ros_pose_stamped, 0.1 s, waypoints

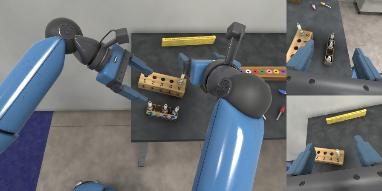R 623 -53 230, 71 42 -57, 51 -86 0, 80. L 510 46 182, 24 -76 -60, -95 -31 0, 80. Base. Camera 266 -72 607, 44 21 -87, 48 -87 3
right_pose: {position: {x: 0.6234, y: -0.0527, z: 0.2300}, orientation: {x: -0.854, y: -0.237, z: -0.447, w: 0.122}}
right_gripper: {position: 0.0800}
left_pose: {position: {x: 0.5098, y: 0.0463, z: 0.1816}, orientation: {x: 0.723, y: -0.527, z: 0.361, w: 0.264}}
left_gripper: {position: 0.0800}
base: {forward: 0.0000, left: 0.0000, turn_left: 0.000}

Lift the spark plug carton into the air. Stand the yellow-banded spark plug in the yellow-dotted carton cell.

right_pose: {position: {x: 0.6234, y: -0.0527, z: 0.1900}, orientation: {x: -0.854, y: -0.236, z: -0.448, w: 0.123}}
right_gripper: {position: 0.0466}
left_pose: {position: {x: 0.5146, y: 0.0376, z: 0.1416}, orientation: {x: 0.723, y: -0.526, z: 0.361, w: 0.264}}
left_gripper: {position: 0.0560}
base: {forward: 0.0008, left: 0.0004, turn_left: 0.000}
